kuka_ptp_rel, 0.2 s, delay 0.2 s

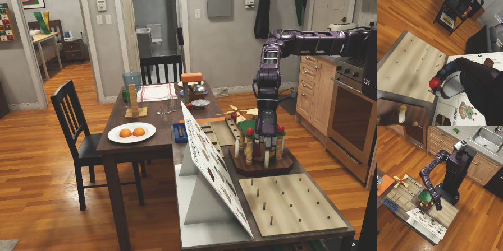R joints 96 7 -108 79 101 -53 -5, 498 100 168, -6 -27 -96, 26 92 -28, 17, tips 12 22 105, 20 54 106, 6 50 104, -8 34 49, -18 34 44. Torso joints 758. Base. Camera 792 913 617, -5 -91 -40, -100 8 -5

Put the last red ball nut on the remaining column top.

PTP_REL {A1 0.17, A2 4.28, A3 0.65, A4 -2.91, A5 3.91, A6 -4.29, A7 -13.79}
GRIP(2.1)
SET_little({little_x -0.3, little_y 0.9, little_z -0.8})
SET_torso({t1 -1.2})
